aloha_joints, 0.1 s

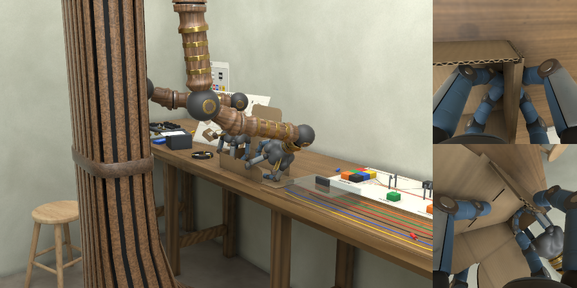R joints 45 -1 -37 76 52 -90 -106, 491 -64 50, -5 81 -58, 0 58 81, 66, tips 0 -43 177, 68 4 178, 0 42 179, -100 -5 178. L joints -87 -6 63 89 -3 -90 -18, 490 150 12, -1 15 -99, -73 67 11, 12, tips 0 20 174, 11 -1 169, 1 -12 169, -16 4 172. Torso joints 628. Base. Camera -650 -1582 594, 51 83 -23, 85 -52 -1
[-1.522, -0.104, 1.096, 1.555, -0.047, -1.576, -0.319, 0.06, 0.000, 0.020, 0.174, 0.011, -0.001, 0.169, 0.001, -0.012, 0.169, -0.016, 0.004, 0.172, 0.781, -0.014, -0.646, 1.332, 0.916, -1.575, -1.849, 0.34, 0.000, -0.043, 0.177, 0.068, 0.004, 0.178, 0.000, 0.042, 0.179, -0.100, -0.005, 0.178, 0.628, 0.000, 0.000, 0.000]

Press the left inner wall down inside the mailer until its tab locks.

[-1.517, -0.114, 1.088, 1.557, -0.023, -1.562, -0.314, 0.00, 0.000, 0.010, 0.168, -0.001, 0.000, 0.162, 0.000, 0.000, 0.162, -0.001, 0.000, 0.163, 0.778, -0.005, -0.650, 1.303, 0.934, -1.570, -1.846, 0.46, 0.000, -0.067, 0.182, 0.063, 0.003, 0.177, 0.000, 0.042, 0.179, -0.100, -0.005, 0.178, 0.626, 0.000, 0.000, 0.000]
